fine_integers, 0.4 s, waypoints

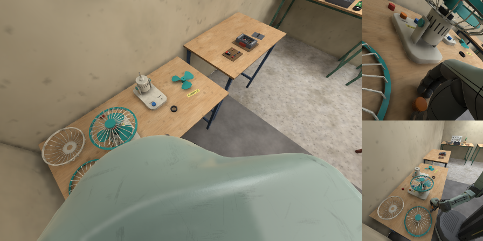R 321 249 20, 0 0 -100, 83 -56 0, 41, tips 20 27 149, 31 86 150, 9 87 150, -13 49 80. Base. Camera 88 -25 915, 42 -19 -89, -40 -92 0
32104,24923,2019,-27788,-14654,-18,4073,1994,2653,14865,3055,8611,14968,857,8660,14996,-1328,4862,7953,0,0,0

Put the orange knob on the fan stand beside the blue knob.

32098,24919,1903,-27794,-14656,-11,2282,1976,3710,14865,3054,7655,14968,857,7573,14994,-1325,4867,7876,4,0,-5
